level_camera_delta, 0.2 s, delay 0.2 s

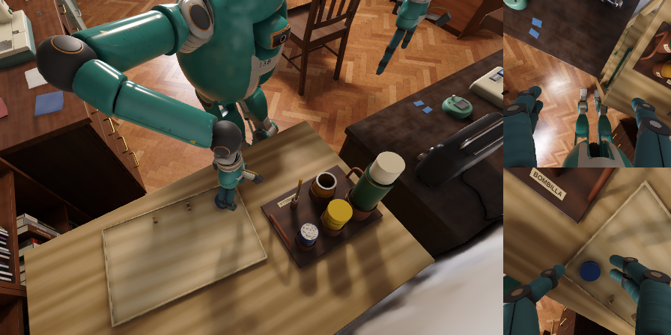R -65 644 328, 2 100 -1, -36 0 -93, 65, tips 0 -41 145, 12 41 147, -12 41 147. L 375 450 647, 0 100 0, -61 -1 -79, 126, tips 0 75 145, 12 -74 147, -12 -74 147. Base. Camera 742, -3 84 53, 100 3 0

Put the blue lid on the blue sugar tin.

R454540512500500500501t500500500i500501500m500500500 L500501500 B500500500
